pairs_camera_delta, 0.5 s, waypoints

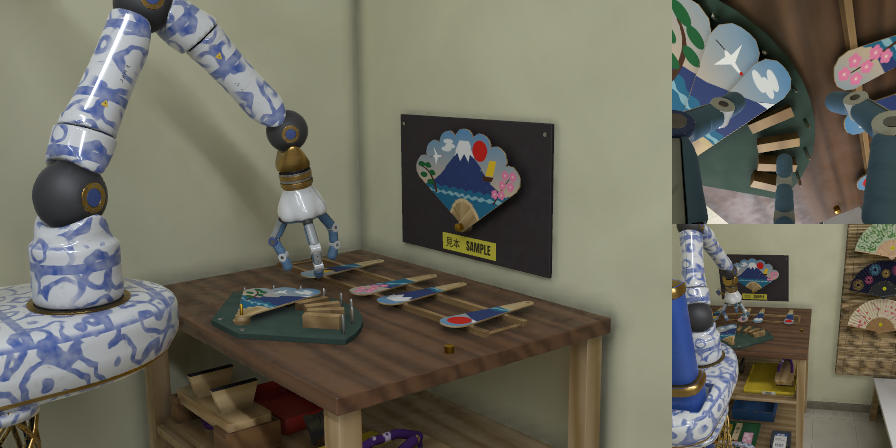R -45 71 1661, 17 94 30, 95 -7 -31, 82, tips 0 -48 147, 43 25 146, -42 25 147. Base. Camera 473, -3 -98 -19

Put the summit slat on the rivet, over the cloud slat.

position x=+49 y=-15 z=+0 rotation rx=-6.2 ry=-40.6 rz=-26.3 grip=-1 thumb thumb_x=+0 thumb_y=+0 thumb_z=+0 index index_x=-1 index_y=-1 index_z=+0 middle middle_x=+0 middle_y=-1 middle_z=+0 | base forward=+0 left=+0 turn_left=+0.0
